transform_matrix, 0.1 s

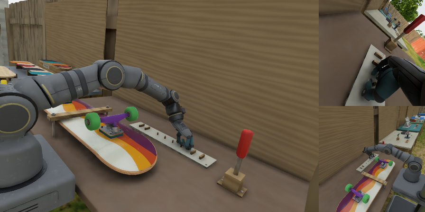R 614 -128 6, 8 -1 -100, -19 -98 0, 11, tips 14 23 90, 14 56 92, 5 37 62. Base. Camera -4 -504 377, 72 64 -28, 68 -72 14
matrix: 0.978 -0.192 0.080 0.614 -0.191 -0.981 -0.014 -0.128 0.082 -0.002 -0.997 0.006; gripper: 0.011; thumb: 0.014 0.023 0.090; index: 0.014 0.056 0.092; middle: 0.005 0.037 0.062
base: 0.000 0.000 0.000

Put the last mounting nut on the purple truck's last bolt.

matrix: 0.978 -0.192 0.081 0.613 -0.191 -0.981 -0.014 -0.128 0.082 -0.002 -0.997 0.007; gripper: 0.004; thumb: 0.014 0.028 0.090; index: 0.014 0.051 0.092
